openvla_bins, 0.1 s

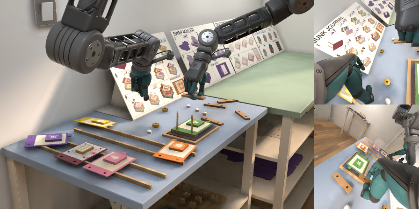R 142 -18 1382, -1 95 32, -55 26 -79, 7, tips 18 31 107, 18 62 108, 6 45 63, -10 43 55. L -45 -17 1303, 1 97 24, 22 23 -95, 33, tips 15 -14 109, 16 -80 109, 6 -44 74, -10 -40 66. Base. Camera 496, 0 -95 -32

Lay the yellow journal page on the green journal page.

124 129 110 127 130 128 0 128 128 128 128 128 128 128 128 128 128 128 128 116 126 130 125 141 133 87 128 128 128 128 128 128 128 128 128 128 128 128 128 128 128
